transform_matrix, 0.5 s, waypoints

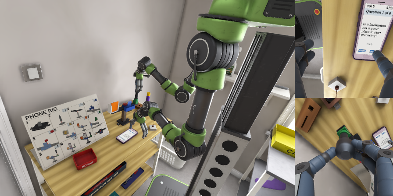R 539 -235 258, -1 7 -100, -70 72 6, 24, tips 0 -20 144, 12 21 146, -12 21 146. L 386 16 77, -1 1 -100, 97 -23 -1, 109, tips 0 64 146, 12 -62 147, -12 -63 147. Base. Camera 70 772 776, 31 -83 -47, -90 -41 13
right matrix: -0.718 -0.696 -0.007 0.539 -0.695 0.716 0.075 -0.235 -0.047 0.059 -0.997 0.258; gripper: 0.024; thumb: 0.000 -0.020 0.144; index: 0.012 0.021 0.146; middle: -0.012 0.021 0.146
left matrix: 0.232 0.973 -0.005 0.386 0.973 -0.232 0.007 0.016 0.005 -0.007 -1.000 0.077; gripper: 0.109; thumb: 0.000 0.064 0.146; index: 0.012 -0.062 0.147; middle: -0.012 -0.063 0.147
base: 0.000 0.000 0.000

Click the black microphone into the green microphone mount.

right matrix: -0.718 -0.695 -0.016 0.541 -0.695 0.717 0.041 -0.227 -0.017 0.041 -0.999 0.264; gripper: 0.009; thumb: 0.000 0.010 0.128; index: 0.012 -0.005 0.135; middle: -0.012 -0.004 0.136
left matrix: 0.232 0.973 -0.006 0.387 0.973 -0.232 0.007 0.016 0.005 -0.008 -1.000 0.077; thumb: 0.000 0.063 0.146; middle: -0.012 -0.062 0.147
